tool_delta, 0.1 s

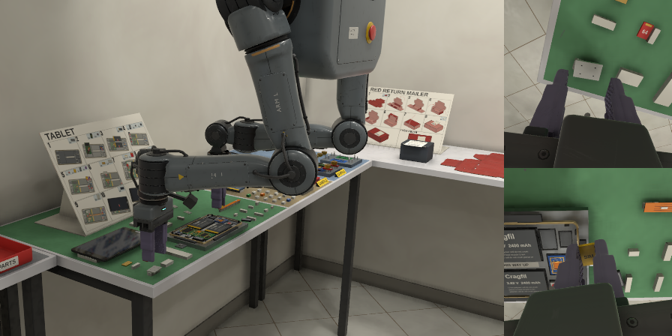R -80 530 1588, 0 100 0, 35 0 94, 15. L -206 530 1217, 0 100 0, 37 0 93, 40. Base. Camera 583, 1 26 97, 100 -3 0

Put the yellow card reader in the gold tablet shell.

R508467500500500514498 L500500500 B500500500
